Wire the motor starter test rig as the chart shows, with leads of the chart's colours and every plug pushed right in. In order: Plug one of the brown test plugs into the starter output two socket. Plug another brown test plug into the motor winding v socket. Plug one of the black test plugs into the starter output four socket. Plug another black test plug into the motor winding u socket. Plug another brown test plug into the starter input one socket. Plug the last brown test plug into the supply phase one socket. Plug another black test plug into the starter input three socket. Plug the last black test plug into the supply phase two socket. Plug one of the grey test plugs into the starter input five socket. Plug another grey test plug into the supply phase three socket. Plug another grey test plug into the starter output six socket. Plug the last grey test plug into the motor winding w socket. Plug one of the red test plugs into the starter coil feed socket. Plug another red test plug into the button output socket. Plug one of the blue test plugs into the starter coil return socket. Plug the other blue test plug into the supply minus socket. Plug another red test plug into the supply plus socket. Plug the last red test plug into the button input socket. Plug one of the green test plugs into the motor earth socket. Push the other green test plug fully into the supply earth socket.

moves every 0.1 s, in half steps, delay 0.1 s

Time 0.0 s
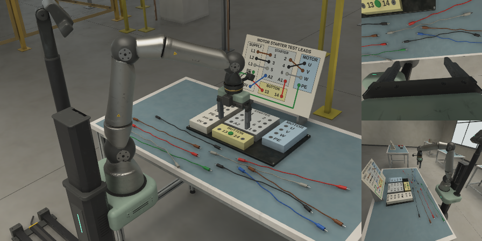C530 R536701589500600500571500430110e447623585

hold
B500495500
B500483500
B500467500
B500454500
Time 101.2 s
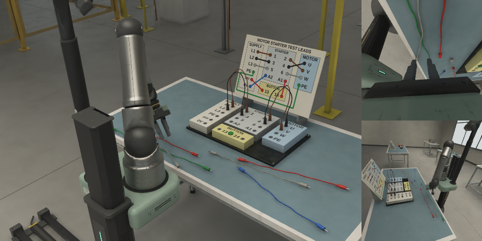C530 R469743637535583457578500563026e448617614

hold
hold
R500488500503500503500
R500472502509500506500
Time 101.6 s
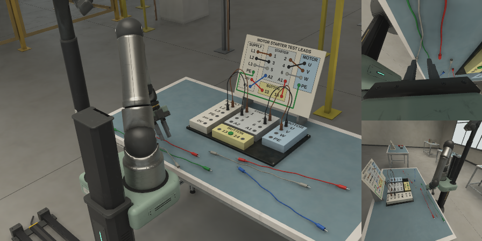C530 R469744637535584457578500563026e448618614

R498450502514500511500
R495432503519500516500
R497420505521500517500
R497414505521500517500
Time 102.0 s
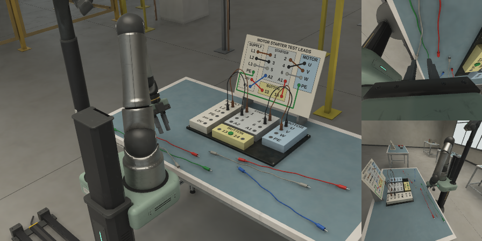C530 R468733638528590466578500563026e451609601

R494414507519500516500
R495414505519500516500
R495414505519500516500
R497418505519500516500
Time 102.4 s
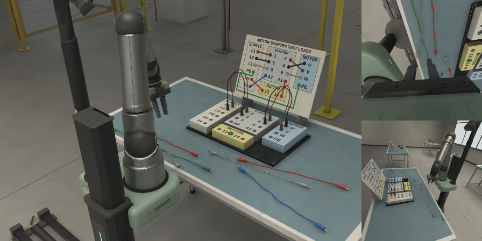C530 R467714639516597481578499563026e454601579

R497430505519500516500
R495446505519500516500
R497462503514500511500
R500478502507500508500
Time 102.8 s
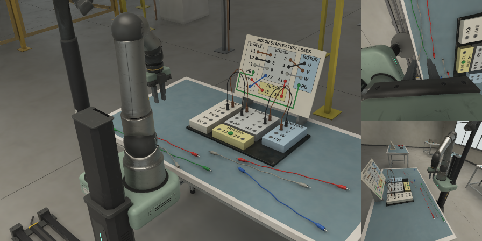C530 R466699640504600496577500563026e454599562

R500490502503500505500
hold
hold
hold
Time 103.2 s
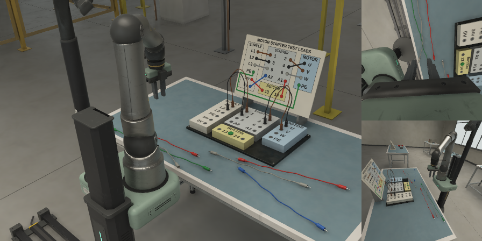C530 R466695640500600500577500563026e454599559

R505512497495504495500
R510528490490508492500
R520552482484512488500
R526570473481514486500
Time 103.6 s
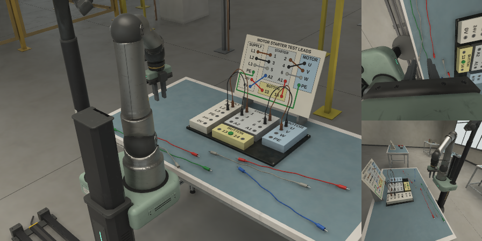C530 R467698639503600496579500561026e454599561

R526578467479514485500
R523582460479516485500
R520584455478516487500
R516584456476516487500
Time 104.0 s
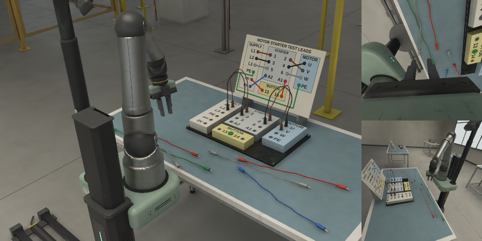C530 R473715632512597480586500551026e455601575

R512584464476516487500e497528598
R508582471476516489500
R504572482478514489500
R504560491479514491500
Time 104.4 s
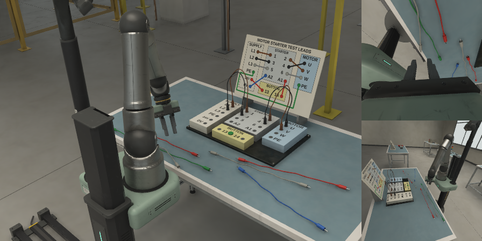C530 R476734624517590460591500541026e456607596

R501542496483510492500
R500524500489506496500
R500510500
hold
